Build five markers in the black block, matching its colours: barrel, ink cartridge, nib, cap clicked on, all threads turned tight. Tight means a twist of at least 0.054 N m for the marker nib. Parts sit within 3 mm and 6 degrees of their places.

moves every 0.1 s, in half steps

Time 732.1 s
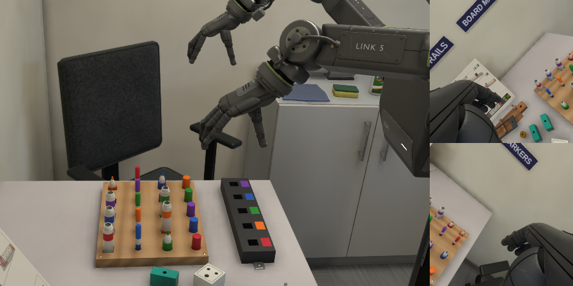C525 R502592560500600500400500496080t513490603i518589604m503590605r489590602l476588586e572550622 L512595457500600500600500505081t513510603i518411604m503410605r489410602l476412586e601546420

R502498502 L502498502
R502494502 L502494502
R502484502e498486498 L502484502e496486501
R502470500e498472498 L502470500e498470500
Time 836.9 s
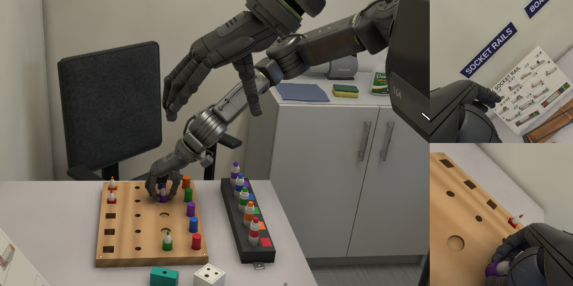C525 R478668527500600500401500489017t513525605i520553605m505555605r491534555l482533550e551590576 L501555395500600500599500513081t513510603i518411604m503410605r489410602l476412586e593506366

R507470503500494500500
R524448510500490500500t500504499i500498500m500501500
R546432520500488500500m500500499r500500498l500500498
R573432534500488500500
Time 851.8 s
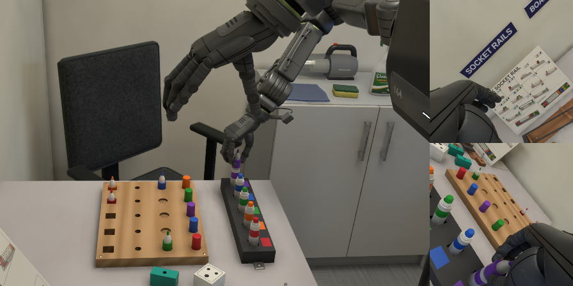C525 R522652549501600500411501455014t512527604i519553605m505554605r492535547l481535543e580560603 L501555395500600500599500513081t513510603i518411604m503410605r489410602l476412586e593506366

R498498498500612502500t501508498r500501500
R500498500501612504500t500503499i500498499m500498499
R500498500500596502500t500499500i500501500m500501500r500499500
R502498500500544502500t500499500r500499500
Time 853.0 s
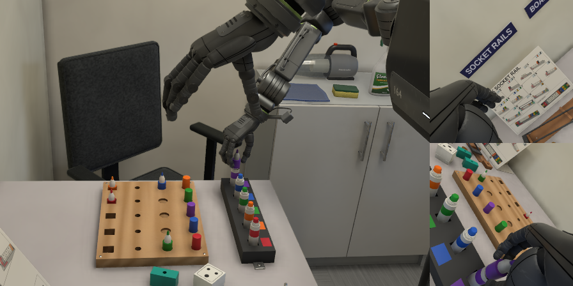C525 R522652549502600501414502449025t512521604i520559605m505559605r492534550l482534545e580560603 L501555395500600500599500513081t513510603i518411604m503410605r489410602l476412586e593506366

R500496500498438502500r500500504
R500498500498442502500m501501500l501500503
R500498498498442500500r500500502
R500498498498428500500
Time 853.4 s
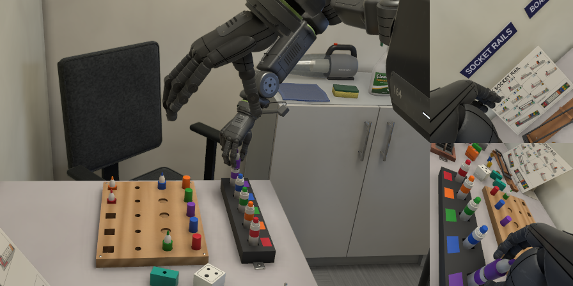C525 R522652549500600501438501422027t513520604i520559605m505559605r492534554l482533549e578559602 L501555395500600500599500513081t513510603i518411604m503410605r489410602l476412586e593506366

R501498496498408500500
R501496496498388500500
R501496496498374500500e426518470
R502496498498368500500
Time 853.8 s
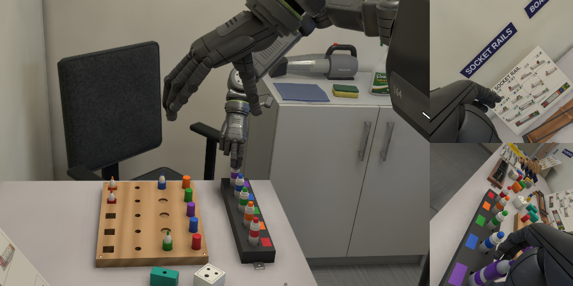C525 R522652549500600501497501400027t513519604i520559605m506560605r492534555l482533550e570562599 L501555395500600500599500513081t513510603i518411604m503410605r489410602l476412586e593506366

R502496498498364500500
R502498498500364500500e412516448
R502498500502364500500
R502498500502364500500e412500438
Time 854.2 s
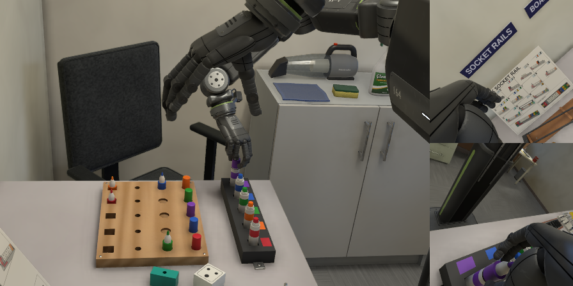C525 R522652548499600499562500421027t513519604i520559605m506560605r492534555l482533550e556565591 L501555395500600500599500513081t513510603i518411604m503410605r489410602l476412586e593506366

R502498500502364500500e413486434
R502498502502362500500e415474430
R500498502504362501500e423466430
R500498502504372501500t500503500i500495500m500496500e439466440
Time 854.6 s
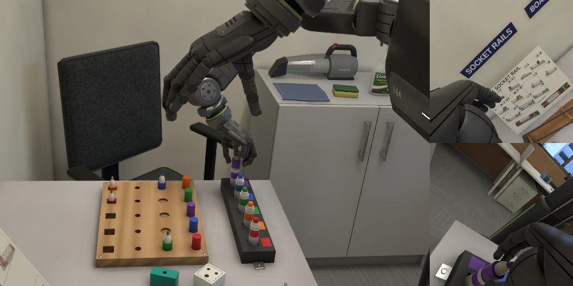C525 R522652548500600498599500490027t513519604i520559605m506560605r492534555l482533550e543561581 L501555395500600500599500513081t513510603i518411604m503410605r489410602l476412586e593506366

R500498502502392502500e453470449
R503498504502420500500i500495500m500496500
R502498502502454500500t500503501i500497500m500496501
R502500502
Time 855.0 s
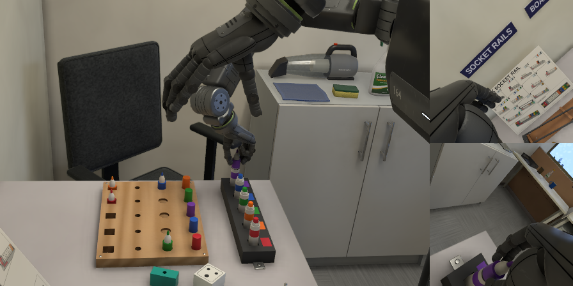C525 R522652548500600500586500550019t513522604i520554605m506555605r492534555l482533550e537557574 L501555395500600500599500513081t513510603i518411604m503410605r489410602l476412586e593506366

Rt500503500m500498500
Rt500504499i500497499m500498499
Rt500508498i500495499m499496498r500500498l500500499
R502498500500502500500t501511497i499493499m499494498l500500498
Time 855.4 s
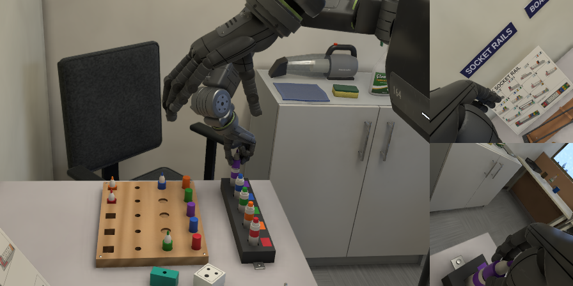C525 R522652548500600500585500552015t513525604i520553605m505553605r492534555l482533550e537557574 L501555395500600500599500513081t513510603i518411604m503410605r489410602l476412586e593506366

R502498500500522500500i499494499r500500497
R502498500500548500500t501511497i499493498m500494498l501500498
R502500502500580500500t501509498i499494498m500496499r500500498l501500498e518510521
R502500502500606500500t501506498i499496498m500497499r500500498
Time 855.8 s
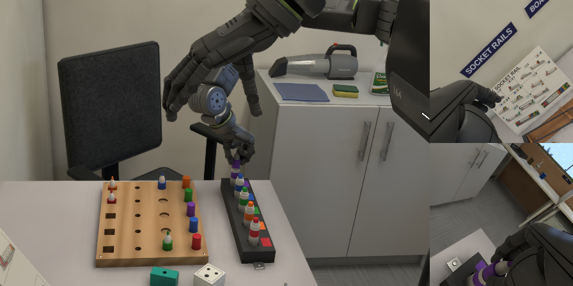C525 R522652548500600500593500538014t513525604i520551605m505552605r492534552l483533547e538558576 L501555395500600500599500513081t513510603i518411604m503410605r489410602l476412586e593506366

R502500502500624502500t501505499i499497499m500498499r500500498l500500498e540512544
R502500500500630502500t501504499i499498499m500499499
R502500500498632500500t501503500i500498500m500499500r499501499l499501499
R502498502498632500500t501505499l500501500
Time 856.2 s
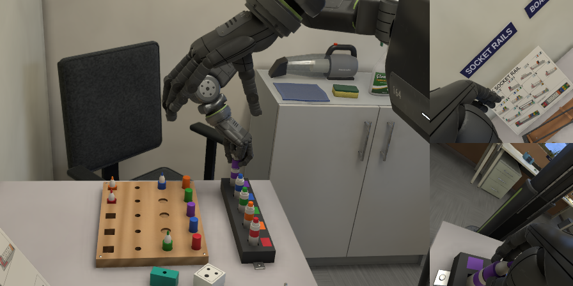C525 R522652548500600501591500459015t512524604i520552605m505552605r492534550l482533545e546560584 L501555395500600500599500513081t513510603i518411604m503410605r489410602l476412586e593506366

R502500502498632500500t501507498i500496499m500497499
R502500502500632500500t501505499i499497499m500498499
R504500499500632500500t501504499
R502498500498632502500t501503500m500499500r500500501
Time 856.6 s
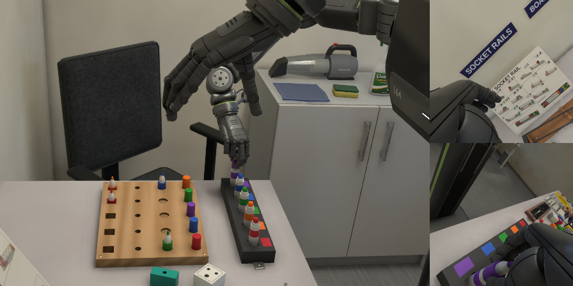C525 R521652548500600501545500411014t512525604i520551605m505552605r491534550l482534545e560561595 L501555395500600500599500513081t513510603i518411604m503410605r489410602l476412586e593506366

R504498499498632502500t501502500i500498500l500499501
R504500501500630502500r500500502l500499502
R504500499498612502500i500499500m500499500
R502498498498588502500r500500502
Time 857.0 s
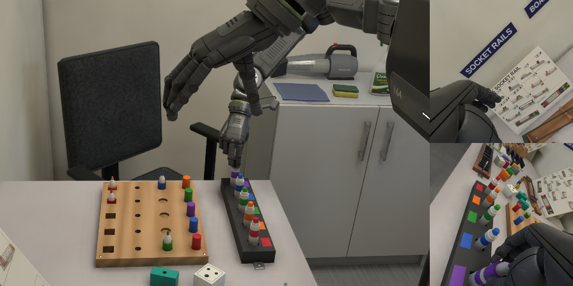C525 R522652549501600502470502405015t512524605i520551606m505552605r491534552l482533547e574559601 L501555395500600500599500513081t513510603i518411604m503410605r489410602l476412586e593506366

R501498496496568503500t501502500l500500501
R503498495498558500500
R503498495498558500500r500500501
R504498497498560500500t501501499l501500501
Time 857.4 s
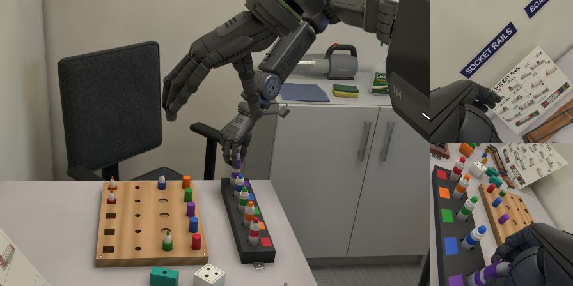C525 R522652549501600501434501425016t512524605i520552606m505552606r492534553l482533548e578559602 L501555395500600500599500513081t513510603i518411604m503410605r489410602l476412586e593506366

R502498498498564502500
R500498498500566502500r500500501
R498496498500576502500e497514496
R498496498500596502500t501503499
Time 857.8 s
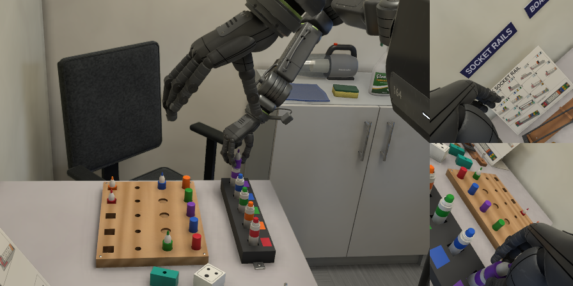C525 R522652548502600500409502459016t513523604i520552606m505552606r492534554l482533549e579560602 L501555395500600500599500513081t513510603i518411604m503410605r489410602l476412586e593506366

R498496498499608504500t501502500m500499500
R500496500501602504500t500501500i500499500m500500499
R502498500501570504500t500499500i500501500m500501500
R502498500500510502500t500498500i500502500m500502500
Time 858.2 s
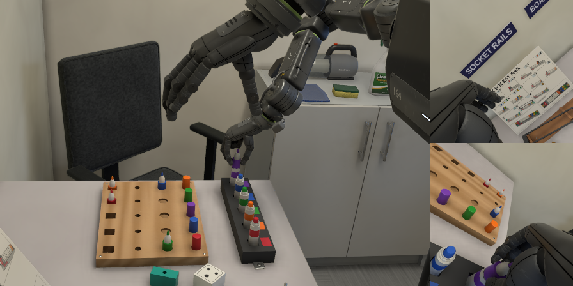C525 R522652548500600500401500511016t513523604i520552606m505553605r492534554l482533549e574565600 L501555395500600500599500513081t513510603i518411604m503410605r489410602l476412586e593506366

R502500500500452500500t500497500i500503500m500503500
R502500502502402498500t500497500i500503500m500503500
R504500501502386498500t500496500i500507500m500506500
R502498502500398500500t500499500m500504500r500500501l500500501
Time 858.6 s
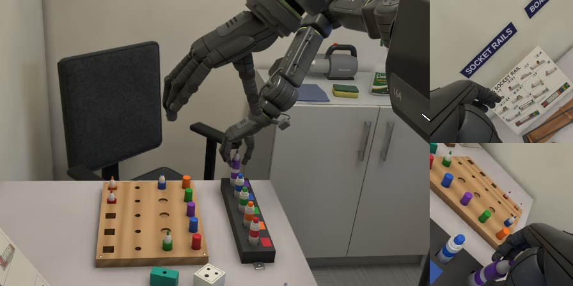C525 R522652548502600501403502474024t512520604i520556606m505557606r492534554l482533549e579562602 L501555395500600500599500513081t513510603i518411604m503410605r489410602l476412586e593506366

R500496500498420502500i500504500
R500496500496436503500
R500498500498442502500
R500498500498442502500
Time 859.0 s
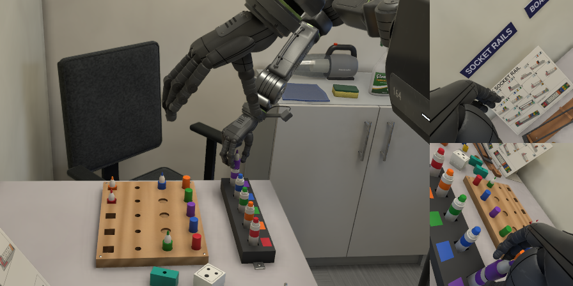C525 R522652549501600500423501436028t512519604i520560606m505560606r492534555l482533550e580560603 L501556395500600500599500513081t513510603i518411604m503410605r489410602l476412586e593506366

R500498500500440502500
R500498500498440500500
R502498498498438500500
R501496496498436500500
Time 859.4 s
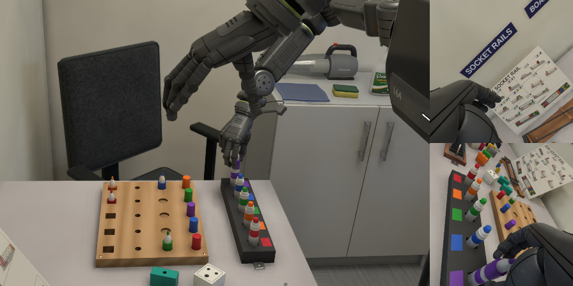C525 R522652549500600501446501416028t512519604i520560606m505560606r492534555l482533550e578561602 L501555395500600500599500513081t513510603i518411604m503410605r489410602l476412586e593506366

R501496496498416500500
R501498496500392500500
R502498498498372500500e423522467
R502498498498362500500
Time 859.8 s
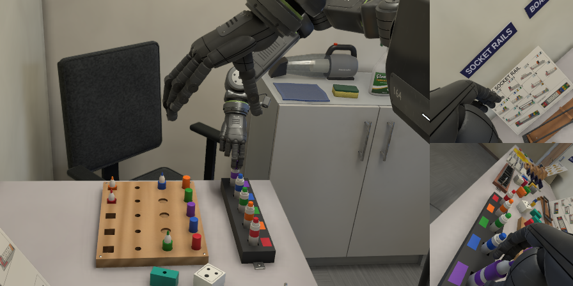C525 R522652549500600501495501400028t512519604i520560606m505560606r492534555l482533550e569563599 L501555395500600500599500513081t513510603i518411604m503410605r489410602l476412586e593506366

R502498498500360500500e406516449
R502498500500358500500
R502498500502358500500e408504439
R502498500502358500500e407488433
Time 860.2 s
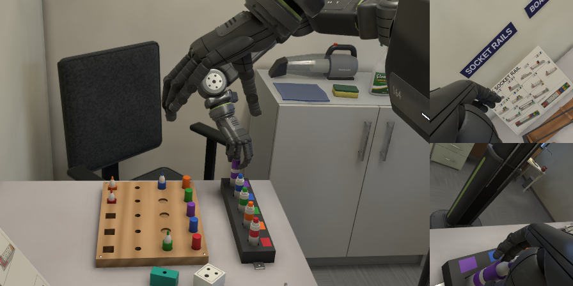C525 R522652548500600499577499436028t512519604i520560606m505560606r492534555l482533550e555566590 L501556395500600500599500513081t513510603i518411604m503410605r489410602l476412586e593506366

R500498500504358499500e408470427
R500498502504360501500t500502500i500497500m500498500e416464427
R501496504504372501500t500505500i500493500m500494500e435464438
R501498504502392500500t500505500e453468451
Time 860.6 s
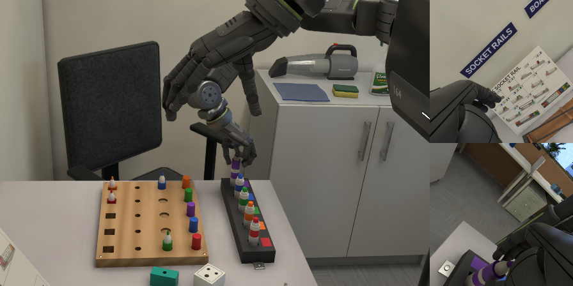C525 R522652548500600499599500512024t512521604i520557606m505557606r492534555l482533550e541561579 L501556395500600500599500513081t513510603i518411604m503410605r489410602l476412586e593506366

R501498504502426500500t500503500i500498500m500498500
Rt500505499i499497499m500498499
Rt501509498i499494498m500496498r500500498l500500498
Rt501512497i499493498m500494498
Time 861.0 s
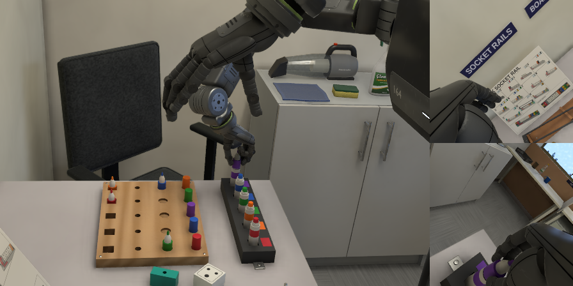C525 R522652548500600500590500543016t513525604i520554605m505554605r492534555l482533549e538558575 L501555395500600500599500513081t513510603i518411604m503410605r489410602l476412586e593506366

Rr500500498l501500498
R502498500t501511497i499493498r500500498l501500498
Rr500500498
R502498500500508500500r500500498l500500498
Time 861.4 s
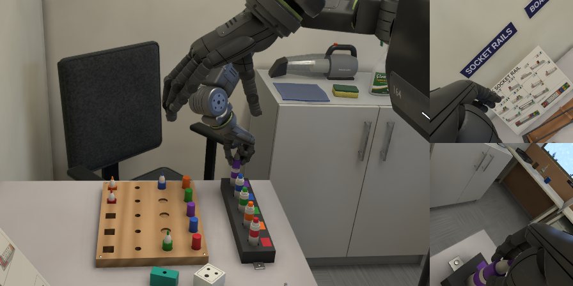C525 R522652548500600500590500543014t513526604i520553605m505553605r492534552l483533547e538558575 L501555395500600500599500513081t513510603i518411604m503410605r489410602l476412586e593506366

R502498500500530500500t501509497i499494498r500500498l500500498
R502500500500560500500m500497499r500500498
R502500502500592502500t501508498i499495499r500500498l500500498e521508525
R502500502500614500500t501510498i499495499m500496499r500500498
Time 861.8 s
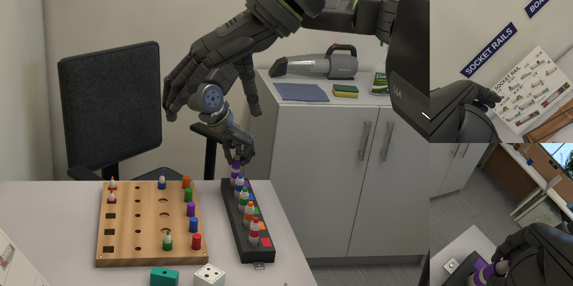C525 R522652548500600500597500522015t512525604i520553605m505553605r492534550l482533545e540559578 L501556395500600500599500513081t513510603i518411604m503410605r489410602l476412586e593506366

R502498502500626500500t501511497i499494498m500495498r500501498l500501499
R502498502500630500500t501510497i499494498m500496498l500501499
R502500500500632500500t501507498i499496499m500497499
R502500500498632500500t501506498i499497499m500498499r500501499l500501500
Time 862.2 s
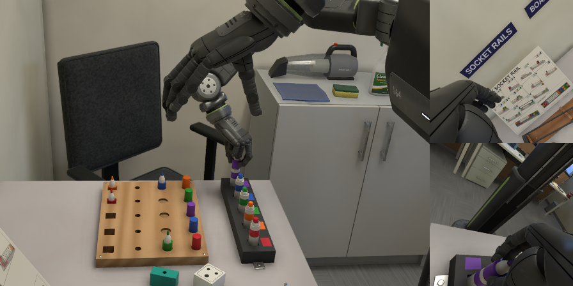C525 R522652548500600501588500452015t512525604i520552605m505553605r492535548l482534544e549561587 L501555395500600500599500513081t513510603i518411604m503410605r489410602l476412586e593506366

R502498500498632500500r500501500
R502498502498632502500t502508498
R502498502500632502500t502511497i500495498m500496498
R504498499500628502500t502512497i499494499m499495499
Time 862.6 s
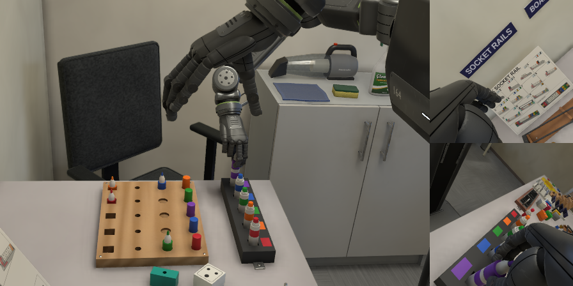C525 R521652549500600501519501402015t512525604i520553605m505553605r492536548l482535544e564561597 L501555395500600500599500513081t513510603i518411604m503410605r489410602l476412586e593506366

R504498499500622500500r499501499l500500499
R504500499498614502500
R502500500498596502500t502510497m500495498
R502498498498578502500t502507498i500495498m500497498
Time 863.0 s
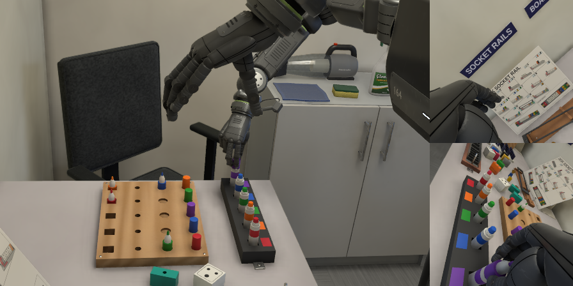C525 R522652549501600501453502412014t512526604i520553606m505553605r491536547l481535543e576559601 L501555395500600500599500513081t513510603i518411604m503410605r489410602l476412586e593506366

R503498495498564502500t501505499i500496499m501498499l501500501
R503498495498558502500t501504499i500497499r500499501
R503498495498560500500t501507498i499496499m500497499r500499502l501499502
R502498498498568500500t501508498r500499501l500500501
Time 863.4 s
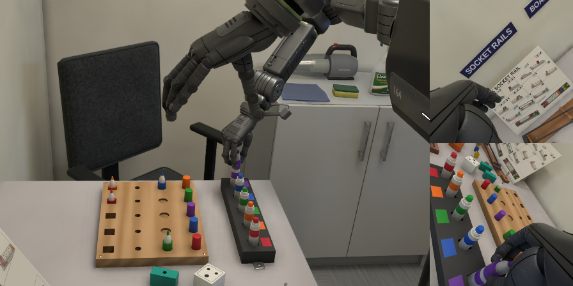C525 R522652549501600501425502434015t512525604i520553605m505553605r491536548l482535544e579559602 L501555395500600500599500513081t513510603i518411604m503410605r489410602l476412586e593506366

R500498498498576502500
R498498498499586504500t502509498i499495499m500496499r500500499l500500499
R498498498501602504500t502510498l500500499
R498498498501612504500t501507498i499496499m500497499e459532485
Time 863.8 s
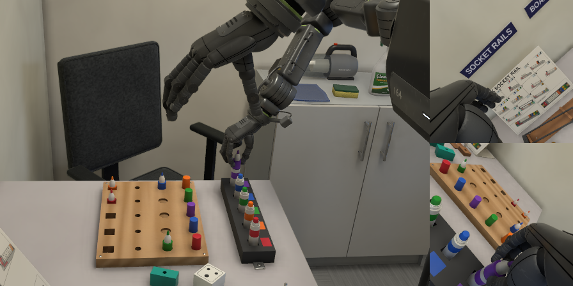C525 R522652548501600500405501470015t512525604i520553606m505553605r491535548l482535544e578561602 L501555395500600500599500513081t513510603i518411604m503410605r489410602l476412586e593506366

R500496500500606502500t500502500i500499500m500499500
R502498500500580502500t500499500i500501500m500501500r500500501l500500501
R502498500500526502500t500498500i500502500
R502500500500470500500t500498500i500502500m500502500
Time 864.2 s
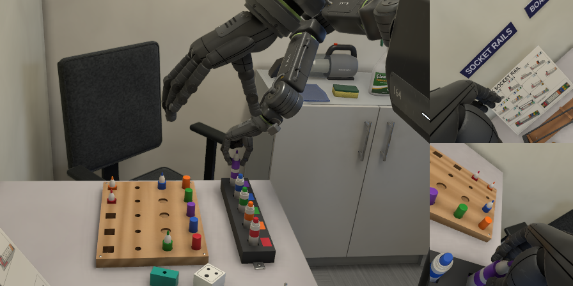C525 R522652548500600500403500525018t512524605i520554606m505554605r491535549l481535544e572566599 L500556395500600500599500513081t513510603i518411604m503410605r489410602l476412586e593506366

R502500500500418500500t500498500i500503500m500503500
R504500501500390500500t500496500i500504500m500504500
R504498501500392500500i500505500r500500502l501499502
R502498502500408500500m500502500r500500503l501499503
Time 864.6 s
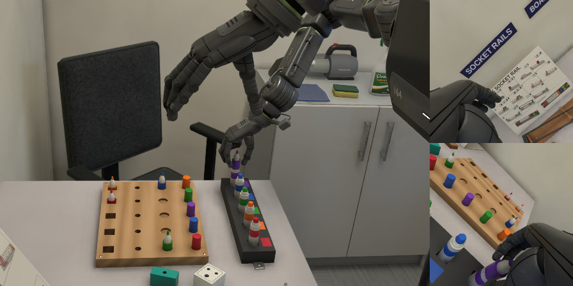C525 R522653548501600500402501481024t512521605i520557606m505558605r491535549l481535544e579562602 L501555395500600500599500513081t513510603i518411604m503410605r489410602l476412586e593506366

R500496500498422500500t501499500i500501500r500499505l500500503
R500498500498430500500m500501500l500500502
R500496500498436502500r500499503
R500496500498440502500l500500501
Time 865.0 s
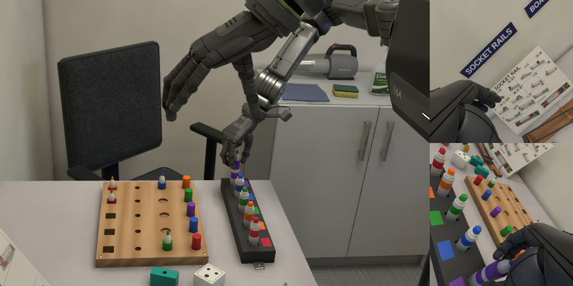C525 R522653549501600500424501435027t513519605i520559606m505559605r491534554l481534548e580560603 L501556395500600500599500513081t513510603i518411604m503410605r489410602l476412586e593506366

R500496498500442502500
R500498498498444502500r500500501
R500498498498436500500l501500501
R502498498498410500500
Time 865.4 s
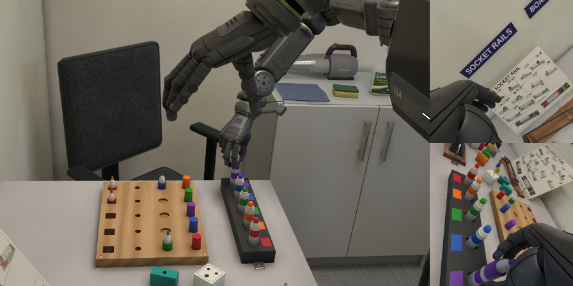C525 R522653549500600501450501413027t513519605i520559606m505559605r491534555l481534549e577560602 L501555395500600500599500513081t513510603i518411604m503410605r489410602l476412586e593506366

R503498495498384500500
R501496496498368500500l500499501e424518469
R501496496498362500500
R500496498500362500500
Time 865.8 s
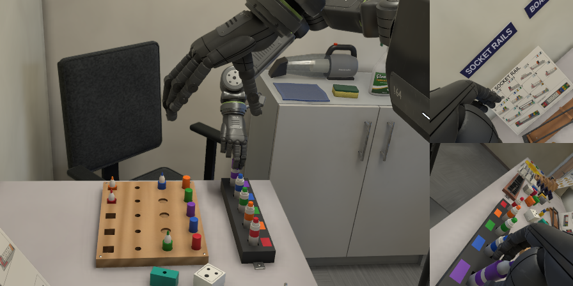C525 R522653549500600500519500402027t513519605i520559606m505559605r491534556l482533550e566563597 L501555395500600500599500513081t513510603i518411604m503410605r489410602l476412586e593506366

R502498500500360500500e407516445
R502498500502360500500
R502498500502360500500e412500436
R502498500502362500500e413482432
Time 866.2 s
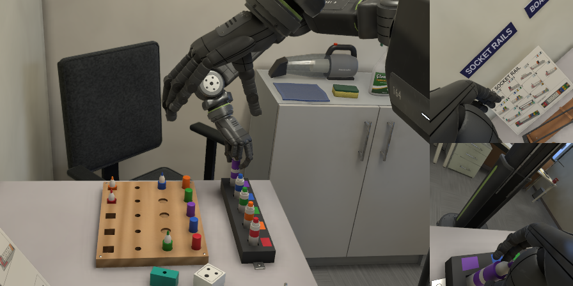C525 R522652548499600499585500447027t513519605i520559606m505559605r491534556l482533550e552565588 L501555395500600500599500513081t513510603i518411604m503410605r489410602l476412586e593506366

R500498502504362499500e417472429
R500498502504360499500e428464433
R500498502504366501500t500504500i500494500m500496500e438464438
R502498502502384502500t500505500m500495500
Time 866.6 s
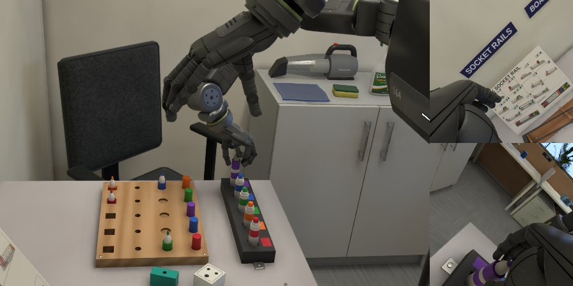C525 R522652548500600499597500524026t513520605i520558606m505559605r491534556l482533550e540560577 L501556395500600500599500513081t513510603i518411604m503410605r489410602l476412586e593506366

R502498502502412500500t500505500m500495500e472476466
R502498502502448500500t500503499i499497499m500498499
Rt500508498i499495498m500497498r500500498l501500499
Rt501512497i499493498m500495498l501500498
